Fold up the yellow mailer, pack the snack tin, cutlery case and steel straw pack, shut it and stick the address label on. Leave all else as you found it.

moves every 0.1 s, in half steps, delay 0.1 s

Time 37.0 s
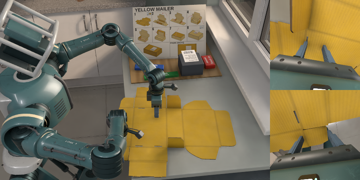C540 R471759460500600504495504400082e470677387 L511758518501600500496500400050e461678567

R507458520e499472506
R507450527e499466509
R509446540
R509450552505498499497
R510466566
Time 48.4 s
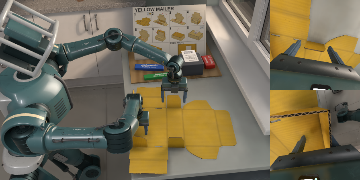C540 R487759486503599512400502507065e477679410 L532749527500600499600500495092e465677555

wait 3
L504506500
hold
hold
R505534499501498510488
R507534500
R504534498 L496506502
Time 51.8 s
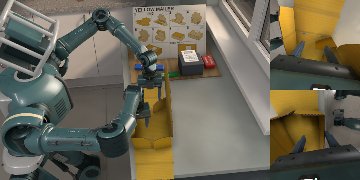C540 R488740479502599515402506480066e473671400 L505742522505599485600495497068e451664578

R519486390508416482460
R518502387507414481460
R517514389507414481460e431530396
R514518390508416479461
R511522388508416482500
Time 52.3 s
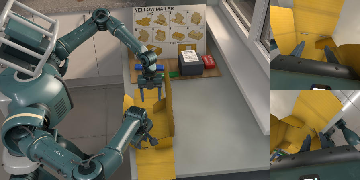C540 R493738450505596527446525420025e459676371 L505742522505599485600495497068e451664578

R509528387508420482500
R511540395505442487500
R509554410502468492500
R506568447499486497500
R505572484
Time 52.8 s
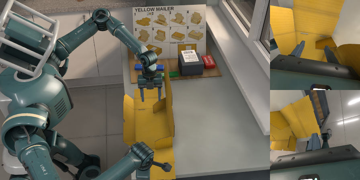C540 R495748423502594535494535406000e440685354 L505742522505599485600495497068e451664578

R503550502e512506507
R503522502
R503506502
hold
hold
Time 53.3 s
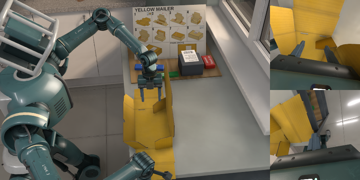C540 R495756423502594534495534406000e441687354 L505742522505599485600495497068e451663578

hold
R537526504500490500500 L488530500
R567546505500482500500 L488534500
R554526504499486502500
R527496502
R511472504
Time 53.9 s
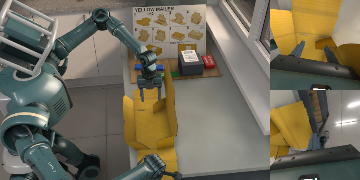C540 R503760424498594534503534406000e448689360 L505742522506599484600494497068e451663578

R505452512499502497510
R503438518498500499507
R503436523500500500516
R502442524e504476505
R502454524504500500524e502476504
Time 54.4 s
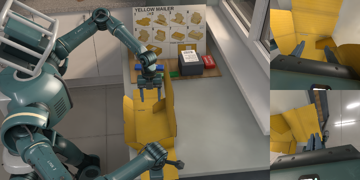C540 R504747427499594534504534406004e449685360 L505742521505599484600494496067e451663578

R502462524508500502500e504486505
R503472523511500502519
R502482524515500502500
R503486527518500501517
R502490532521500501500
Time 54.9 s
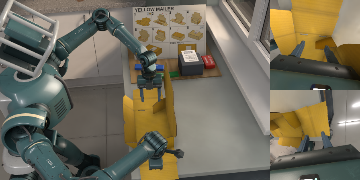C540 R504737433499591541504541409042e449682361 L505742521505599484600494496067e450664579

R502496536523500500517 L492534502
R501504542525500501500
R502512548527500502513
R501524557526502499500
R502532564522504494500
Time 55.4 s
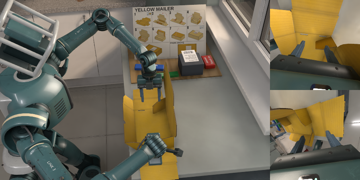C540 R504736443498580559503559420076e449686360 L505742521505599484600494497067e450664579

R500532567514508492500
R500526567507512488500e517502515
R501516568503512488500
R502506564502510489500
R502504552500506493500
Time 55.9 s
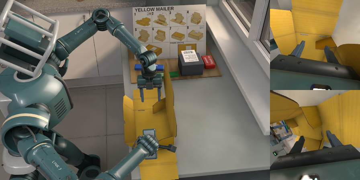C540 R503742461509573568503568427076e454689364 L505742521505599484600494497067e450664579

R503502539500504496500
R503502523499502497500
R503502511
hold
R503504502
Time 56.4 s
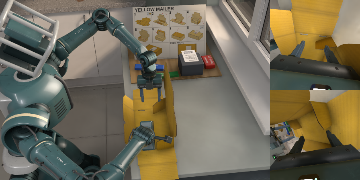C540 R503743470515572568503568427076e458688369 L505742521505599484600494497067e450664579

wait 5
R503504499
hold
hold
hold
R503468490499504502510
R504436481497512505500
R507440481492528514500e491446495
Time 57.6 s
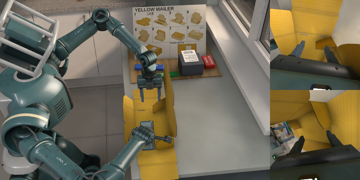C540 R503738468516573567501568426085e456685367 L505742521505599484600494497067e450664579

R506466485484544523500e504444509
R505476487482554527500e509446519
R502478485482556527500
R499480483482556527500
R494482483481556528500
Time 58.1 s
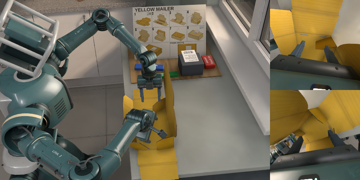C540 R503729464523584550462555426086e457674370 L505742521505599484600494497067e450664579

R487484483481556528500
R484488484482554527500
R480492483482554527500
R475496483482556527500e508462533
R473502486480556526500
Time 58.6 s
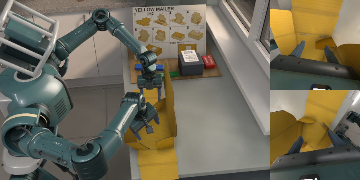C540 R498725459519595523419529449086e460664377 L505742521505599484600494496067e450664579

R473508491480554526500
R476522497483550525500
R480534502487544522500
R489552507491526515500
R498560508
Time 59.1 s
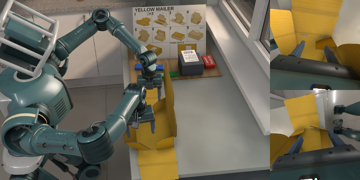C540 R491730457501600501400501492086e466660389 L505742521505599484600494496067e450664579

R503544506
R503520502
R503508502
hold
hold
